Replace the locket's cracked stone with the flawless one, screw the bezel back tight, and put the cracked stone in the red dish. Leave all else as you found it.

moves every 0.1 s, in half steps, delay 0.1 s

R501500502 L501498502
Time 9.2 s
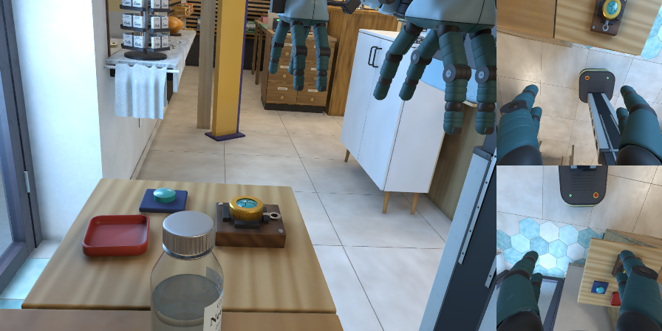C523 R526527422500600500524500403112t519434631i519566631m481566631r481434631e529481498 L556522363500600500477500597112t519566631i519434631m481434631r481566631e609479310

B502499494
B506495480
B512490461
R497500508 L497500508 B516486446
B518484438
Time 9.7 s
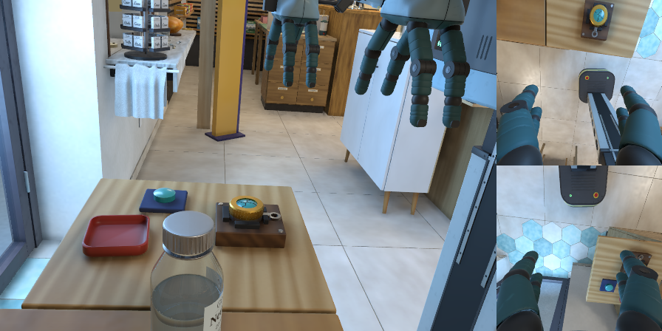C523 R522527431500600501517501401112t519434631i519566631m481566631r481434631e530481505 L547522370500600500484500599112t519566631i519434631m481434631r481566631e599479313

B518484439
B516486448
B511491463
B505496483
hold
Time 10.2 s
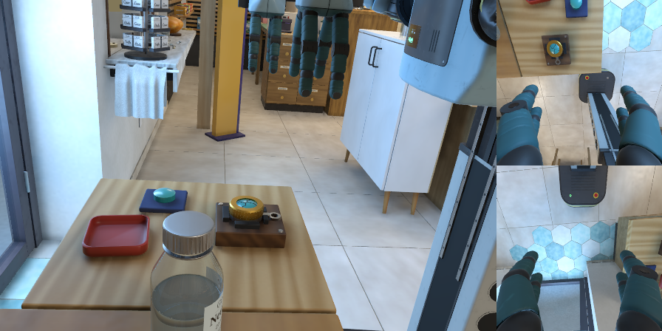C523 R513527456500600500499500400112t519434631i519566631m481566631r481434631e535481527 L527522392501600500501500600112t519566631i519434631m481434631r481566631e567479326

hold
hold
hold
hold
hold
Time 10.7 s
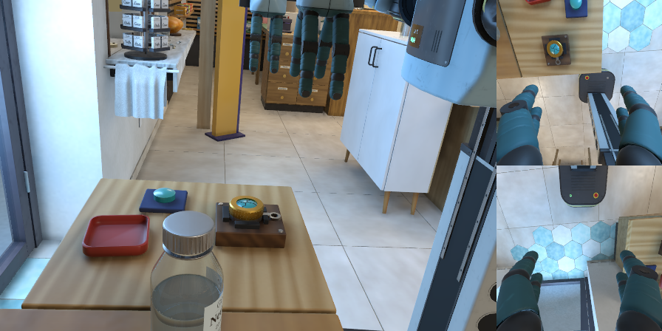C523 R513527455500600500499500400112t519434631i519566631m481566631r481434631e535481528 L528522391501600500501500600112t519566631i519434631m481434631r481566631e566479326

hold
hold
L488518488500520500500t500488500i500512500m500512500r500488500
L473540475501540502500
L454564457501556502500t500489500i500511500m500511500r500489500
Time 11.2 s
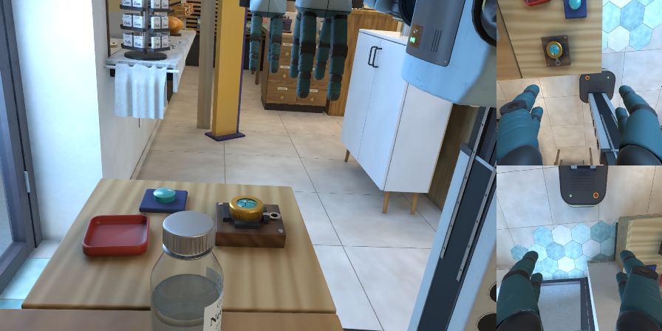C523 R513527455500600500499500400112t519434631i519566631m481566631r481434631e535481528 L527523390501600500505500600105t519560632i519439632m481439632r481561632e566479326

L443580447501562502500t500489499i500510499m500510499r500490499
L438592441499564503500t500489500i500511500m500511500r500489500
L437600439499566503500t500489500i500511500m500511500r500489500
L443604443499566503500t500488500i500512500m500512500r500488500
L451604450499566503500t500488500i500511500m500511500r500488500
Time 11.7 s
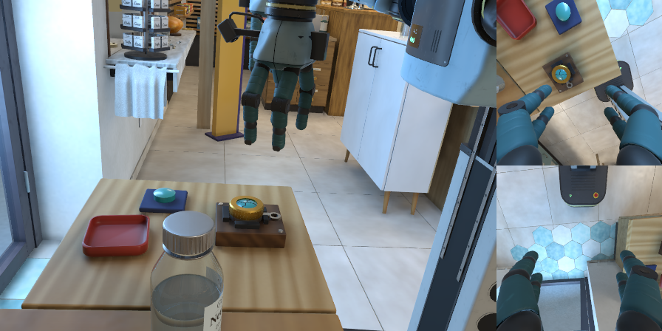C523 R513527455500600500499500400112t519434631i519566631m481566631r481434631e535481528 L515540380501600501545499589072t519544631i519455631m481455631r481545631e568486324

L464596464499566503500t500489500i500511500m500511500r500489500
L476580476499562503500t500495500i500505500m500505500r500495500e491514504
L488554488499546503500t500497500i500505500m500505500r500495500
L496528495499528503500t500498500
Lt500492498i500511498m500511498r500488498
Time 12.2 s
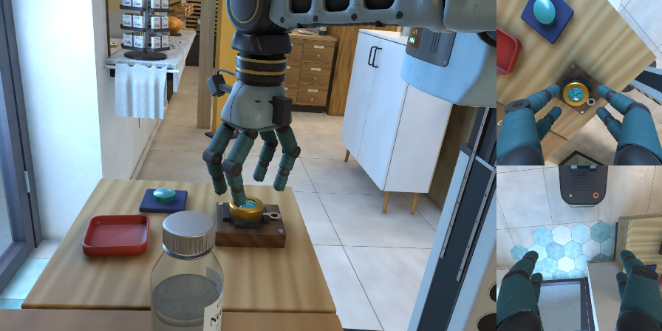C523 R513527455500600500499500400112t519434631i519566631m481566631r481434631e535481528 L509556374501600500576499565050t519532631i519465631m481465631r481534631e567490324

Lt500497499i500505499m500505499r500495499
Lt500501500i500501500m500501500r500499500
hold
hold
hold
Lr500501500
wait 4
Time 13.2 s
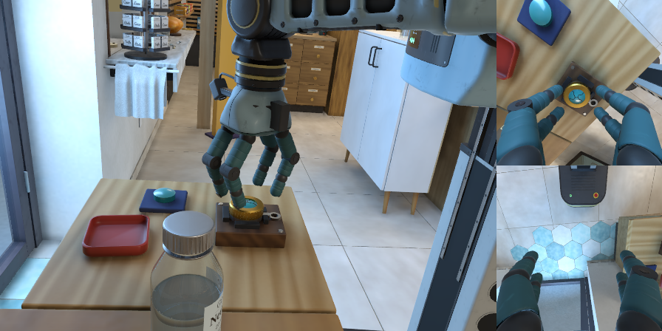C523 R513527455500600500499500400112t519434631i519566631m481566631r481434631e535481528 L509557374500600500578500563045t519531631i519469631m481469631r481531631e567490324

L504498505
hold
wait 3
L499510498500516500500
L498520495500532500500
L498528495500546500500
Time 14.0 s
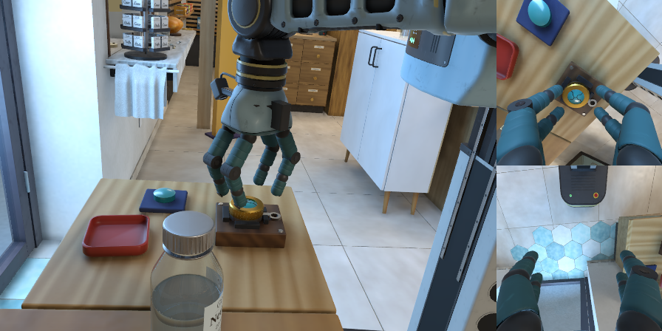C523 R513527455500600500499500400112t519434631i519566631m481566631r481434631e535481528 L509557374500600500578500562045t519531631i519469631m481469631r481531631e567491324

L499528498498548501500
L502520499498538501500
hold
hold
hold
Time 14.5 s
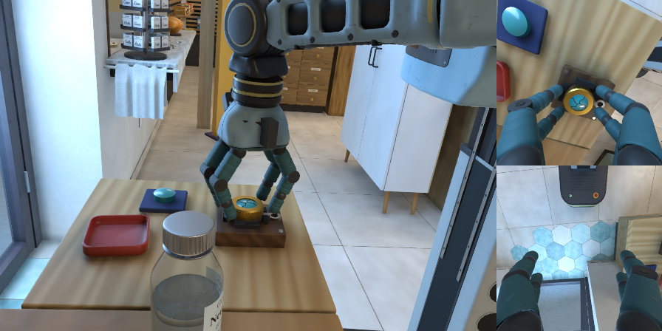C523 R513527455500600500499500400112t519434631i519566631m481566631r481434631e535481528 L509561373500600500592500539045t519531631i519469631m481469631r481531631e566492324

hold
hold
Lt500488500i500512500m500512500r500488500
L501500502
Lt500488500i500512500m500512500r500488500
Lt500500499i500502499m500502499r500498499
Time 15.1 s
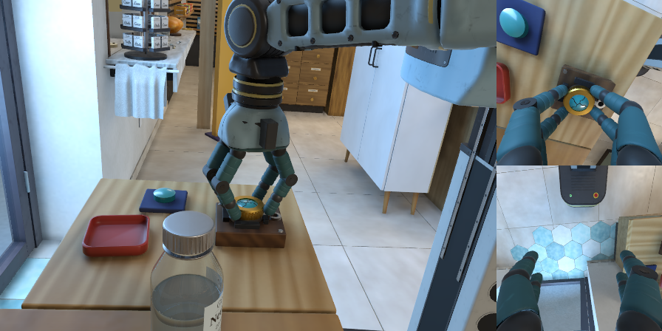C523 R513527455500600500499500400112t519434631i519566631m481566631r481434631e535481528 L509562373500600500592500538028t519522631i519477631m481477631r481523631e566492324

Lt500494497i500510496m500511496r500489496
Lt500488495i500520492m500521492r500480492
Lt500484494i500525489m500525489r500475489
L503498501500492500500t500486495i500523491m500524490r500476490
L503498501500454500500
L503498501500410500500
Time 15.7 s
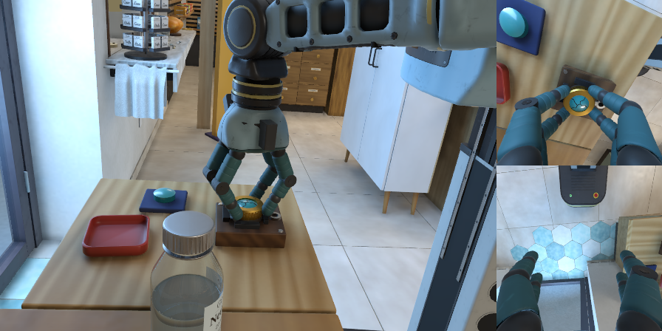C523 R513527455500600500499500400112t519434631i519566631m481566631r481434631e535481528 L509562373500600500592500539024t519520630i519480630m481479630r481522630e566492324

L503498503500376500500
L503498503501358502500e500500500
L503498503501350502500
L503498503501348502500
L502498504502346499500
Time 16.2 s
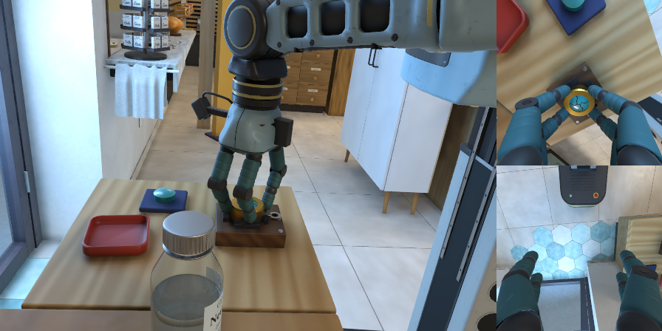C523 R513527455500600500499500400112t519434631i519566631m481566631r481434631e535481528 L509562373500600500543500590023t519520630i519480630m481479630r481521630e566492324

L502498504502348499500e499498503
L501498502500348500500
L501498502500348500500
L501498502500348500500
L502498504500348500500e498500501
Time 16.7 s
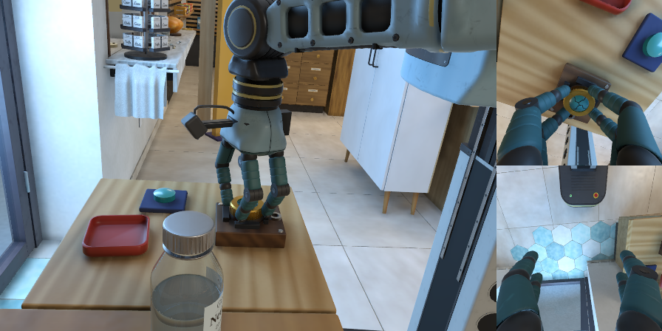C523 R513527455500600500499500400112t519434631i519566631m481566631r481434631e535481528 L509562373500600500446500584023t519520630i519480630m481479630r481521630e566492324

L502498504500348500500
L502498504500348500500
L502498504500348500500e497496503
L502498504500348500500
L502498504500348500500
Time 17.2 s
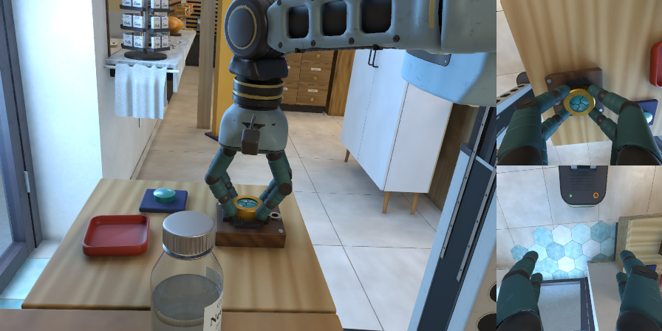C523 R513527455500600500499500400112t519434631i519566631m481566631r481434631e535481528 L509562373500600500400500499023t519520630i519480630m481479630r481521630e566493324

L501498502500346500500
L501498502500346500500
L501498502500348500500e495498504
L502498504502348499500
L502498504502348499500
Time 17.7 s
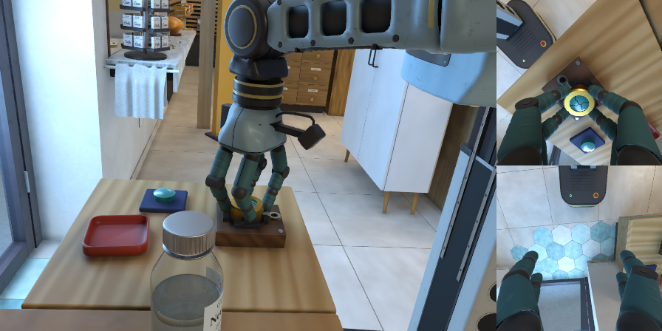C523 R513527455500600500499500400112t519434631i519566631m481566631r481434631e535481528 L509562373500600500449500414023t519520630i519480630m481479630r481522630e566493324

L501498502502348499500
L503498501500356500500
L503498501500392500500
hold
hold
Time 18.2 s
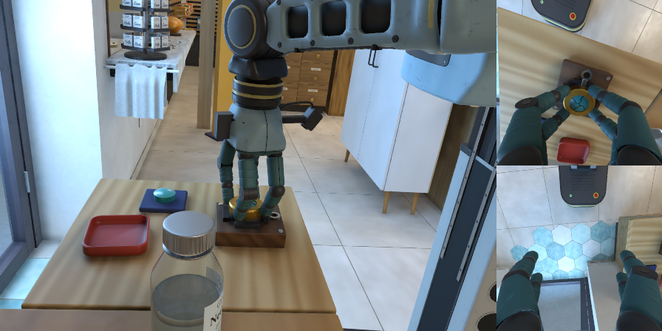C523 R513527455500600500499500400112t519434631i519566631m481566631r481434631e535481528 L509562373500600500541500409023t519520630i519480630m481479630r481522630e566493324

hold
L502498504
hold
Lt499491497i501516494m501518493r501482493
Lt500497499i500506498m500506498r500494498
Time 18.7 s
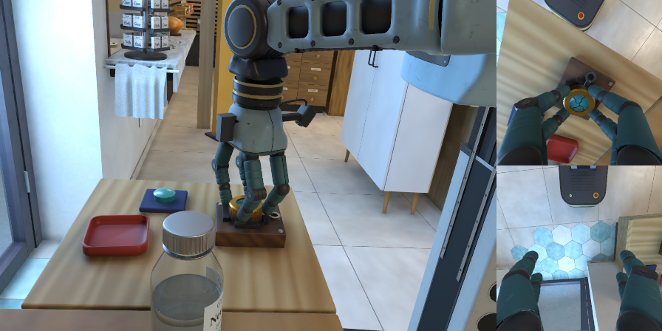C523 R513527455500600500499500400112t519434631i519566631m481566631r481434631e535481528 L509562373500600500551500414023t519520630i519480630m481479630r481522630e567493324

Lt500501500i500499500m500499500r500501500
Lt500503500i500497500m500497500r500503500
L503500501500508500500t500504500i500495500m500495500r500504500
L503500501500548500500e497494503
L503500501498592501500
L501498502498628501500t500502500i500497500m500498500
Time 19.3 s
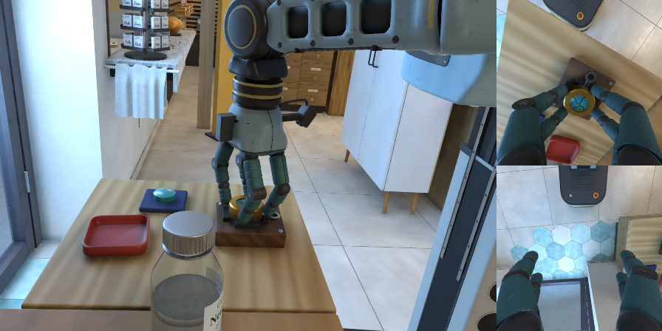C523 R513527455500600500499500400112t519434631i519566631m481566631r481434631e535481528 L509562373500600500547500412033t519524630i519475630m481474631r481526631e567493324

L501498502498646501500t499503501r500501501
L501496502500652500500m500499500
L503498501500656500500t499502501i500499501e499498503
L503498503500656500500i500499501m500499501r500501500
L503498503498656501500
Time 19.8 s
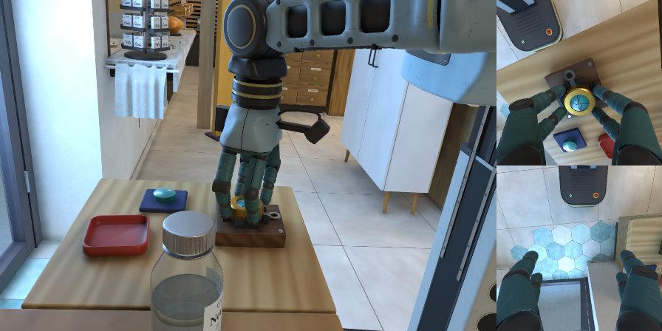C523 R513527455500600500499500400112t519434631i519566631m481566631r481434631e535481528 L508562373500600500458500409039t519527631i519473630m481473631r481528631e566493324

L503498503498656501500t500501500
L503498501499656503500
Re499502498 L503498501500656500500e498496501
L503498501500656500500
L501498502498656501500
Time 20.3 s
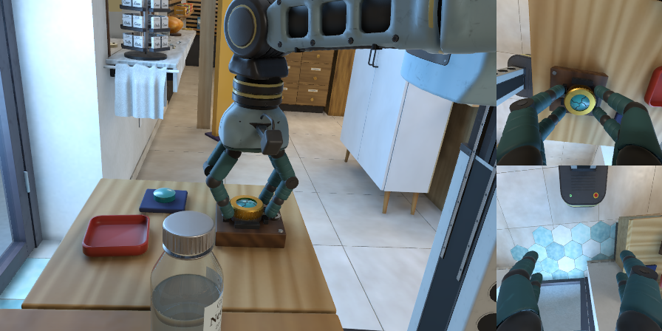C523 R513527455500600500499500400112t519434631i519566631m481566631r481434631e535481528 L509562373500600500400500490041t518529631i519472631m481472631r481528631e567493324

L501498502499656503500
L501498502499656503500
L503498501500656500500e499496503
L503498501500656500500
L503498501500656500500
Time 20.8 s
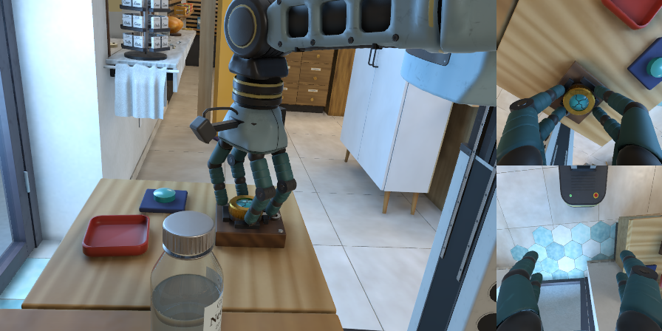C523 R513527455500600500499500400112t519434631i519566631m481566631r481434631e535481528 L509562373500600500441500581041t518529631i519472631m481472631r481528631e566493324

L501498502498656501500
L503498501498656501500
L503498501498656501500e497496503
L503498503500656500500
L502498504500656500500
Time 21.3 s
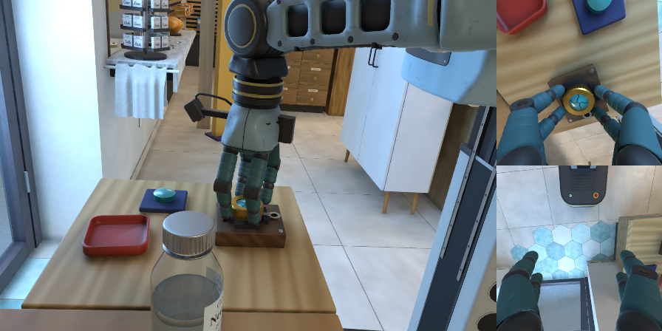C523 R513527455500600500499500400112t519434631i519566631m481566631r481434631e535481528 L509562373500600500540500592041t518529631i519472631m481472631r481528631e566492324

L501498502500656500500
L501498502500656500500
L503498501500656500500e500498500
L503498501500656500500
L503498501500648500500
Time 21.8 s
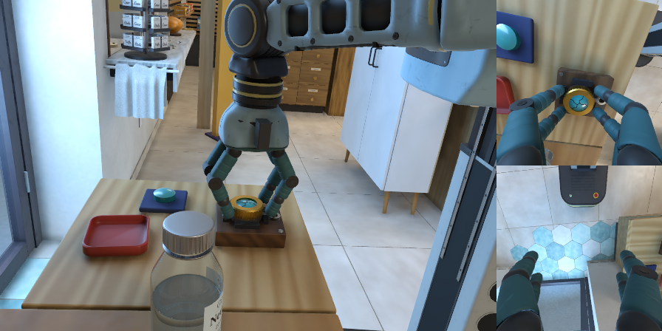C523 R513527455500600500499500400112t519434631i519566631m481566631r481434631e535481528 L509562373500600500599500512041t518529631i519472631m481472631r481528631e566492324

L501498502498610501500
hold
hold
L503498501500508500500
hold
